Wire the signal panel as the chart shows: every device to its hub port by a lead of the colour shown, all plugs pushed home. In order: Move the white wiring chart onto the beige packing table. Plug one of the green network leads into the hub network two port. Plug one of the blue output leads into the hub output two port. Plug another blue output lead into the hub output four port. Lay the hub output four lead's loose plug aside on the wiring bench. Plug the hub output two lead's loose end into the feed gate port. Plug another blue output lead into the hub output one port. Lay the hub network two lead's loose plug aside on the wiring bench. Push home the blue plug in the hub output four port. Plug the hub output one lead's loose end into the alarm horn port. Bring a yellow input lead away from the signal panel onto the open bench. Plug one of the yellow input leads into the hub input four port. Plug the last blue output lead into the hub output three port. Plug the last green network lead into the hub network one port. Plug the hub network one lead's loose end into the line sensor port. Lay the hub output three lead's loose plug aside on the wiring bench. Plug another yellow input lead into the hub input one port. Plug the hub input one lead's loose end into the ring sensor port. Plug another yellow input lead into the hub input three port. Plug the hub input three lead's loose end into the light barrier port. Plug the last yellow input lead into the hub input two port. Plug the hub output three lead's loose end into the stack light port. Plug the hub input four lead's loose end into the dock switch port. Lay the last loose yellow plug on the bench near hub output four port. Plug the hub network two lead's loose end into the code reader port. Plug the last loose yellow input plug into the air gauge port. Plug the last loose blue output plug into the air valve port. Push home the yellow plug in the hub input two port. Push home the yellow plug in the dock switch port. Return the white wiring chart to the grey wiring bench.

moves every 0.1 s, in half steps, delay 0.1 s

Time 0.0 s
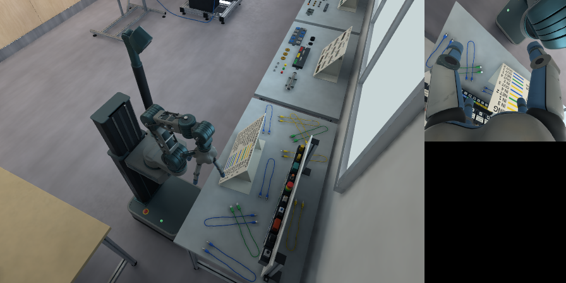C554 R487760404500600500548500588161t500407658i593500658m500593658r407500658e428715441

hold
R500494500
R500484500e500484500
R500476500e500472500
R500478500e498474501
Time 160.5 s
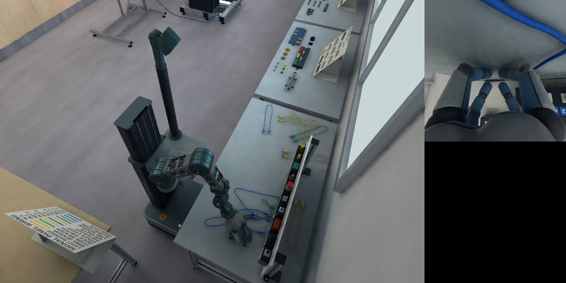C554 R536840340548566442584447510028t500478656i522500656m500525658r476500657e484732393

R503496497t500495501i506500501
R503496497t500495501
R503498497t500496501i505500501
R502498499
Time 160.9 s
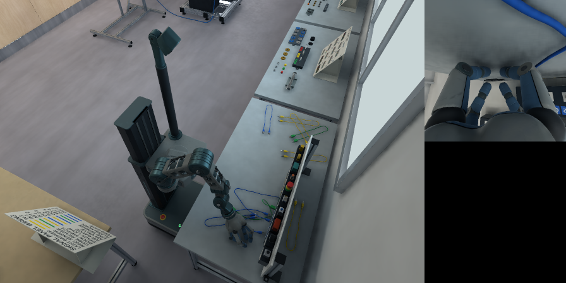C554 R537839339548566442585447509033t500473657i526500657m500526658r474500657e483731392

R496500506t500498501
R487502513t500501499i497500499m500496498r503500498
R485502518t500503499i495500498m500495498r505500498
R485500518
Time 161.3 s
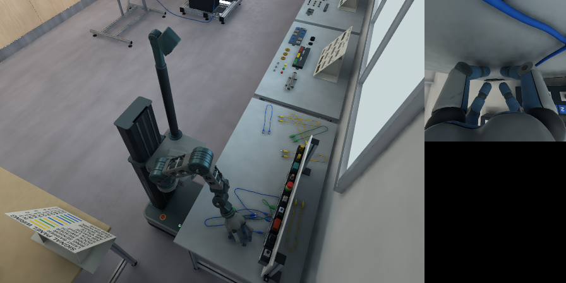C554 R535839341548566442584447509032t500473657i526500657m500524657r476500657e483731393

R491498511i497500499
Rr501500500
R500500500t500499501i503500502m500505502r495500502
Ri503500502
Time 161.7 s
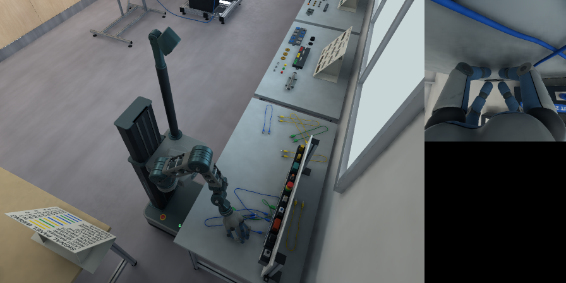C554 R534839343548566442584447509027t500475656i523500656m500521656r479500656e482730395

R500496500500498500500
R507476502500492500500e472482497
R516456505502484499500
R529448511503476501500
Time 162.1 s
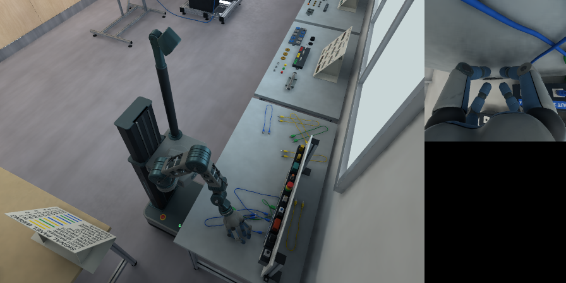C554 R535836344550566444584447513033t500474657i526500657m500526658r474500658e480729394

R544452517501468502500
R552460518501464502500
R555468520500464500500
R555478520502464499500
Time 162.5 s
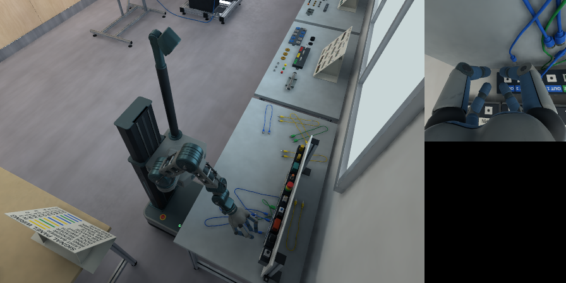C554 R545826347561567457580448531033t500474657i526500657m500526658r474500658e472722392

R552492518502464499500
R542514513500470500500
R533532510500476500500
R519526506502486499500
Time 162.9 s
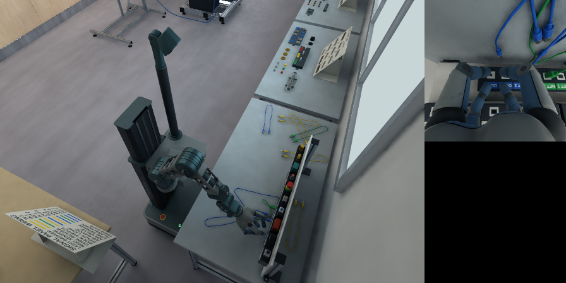C554 R555827351568568473570449549033t500474657i526500657m500526658r474500658e472723387

hold
hold
R498502501
hold
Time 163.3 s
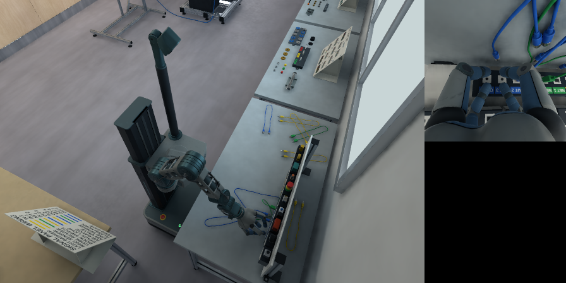C554 R557829352570567476568448552033t500474657i526500657m500526658r474500658e474725384

R500510500499498496500
R504524499496496489500
R506536498494494483500
R504538499494494481500
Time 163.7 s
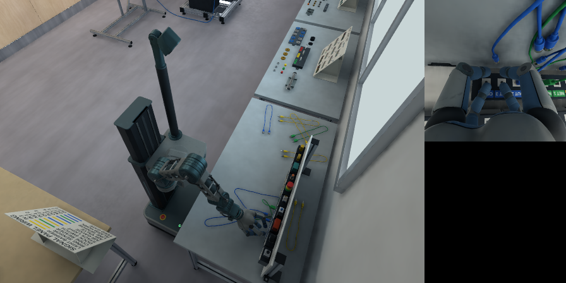C554 R557832352574563476564446554033t500474657i526500657m500526658r474500658e475728383

R502532499495496485500
R500526500
R500520500
R500512500
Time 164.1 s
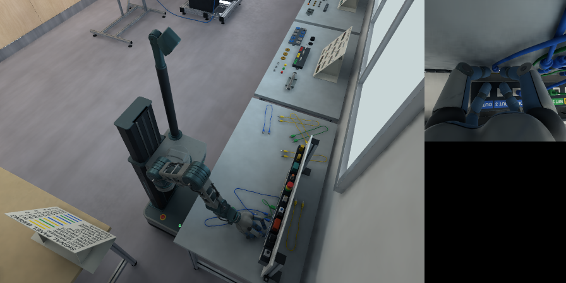C554 R558839352579556476558442557033t500474657i526500657m500526658r474500658e478736378

R500508500t500505500i495500500m500495500r505500500
R498508501
R498510501t500504501m500494500r505500500
R496508501t500499501i501500501m500494500r505500500
